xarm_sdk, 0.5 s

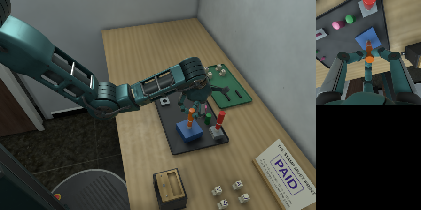R 497 -237 138, -4 2 -100, -98 -19 3, 14, tips 0 -12 151, 15 9 151, -15 8 152. Base. Camera 51 -531 757, 45 49 -75, 73 -69 -1
arm.set_servo_cartesian([497.4, -237.0, 137.6, 178.1, 1.4, -79.2])
arm.set_gripper_position(82)
arm.move_thumb(0.0, -12.2, 150.6)
arm.move_index(15.0, 8.6, 150.7)
arm.move_middle(-14.5, 8.4, 151.8)
base.move(0.0, 0.0, 0.0)

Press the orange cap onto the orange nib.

arm.set_servo_cartesian([496.5, -236.2, 125.3, 177.6, 1.9, -79.3])
arm.set_gripper_position(168)
arm.move_thumb(0.0, 16.8, 130.6)
arm.move_index(-23.8, -10.2, 118.3)
arm.move_middle(23.5, -13.6, 117.8)
base.move(-0.2, 0.0, 0.0)
